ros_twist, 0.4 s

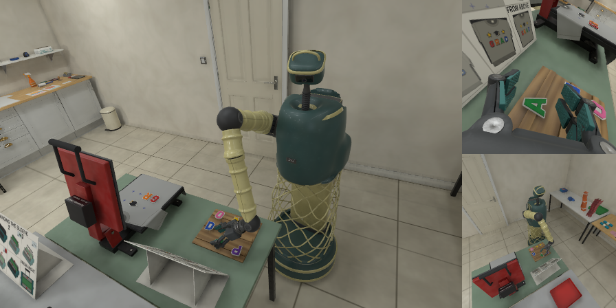R 727 -138 99, 34 -73 -59, -88 -47 8, 78. Base. Camera 1268 528 1149, -61 -57 -55, -62 78 -11

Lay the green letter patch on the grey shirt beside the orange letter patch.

twist: {linear: {x: -0.023, y: -0.017, z: -0.091}, angular: {x: 0.08, y: -0.16, z: 0.00}}
gripper: {position: 0.078}
cmd_vel: {linear: {x: 0.000, y: 0.000}, angular: {z: 0.000}}
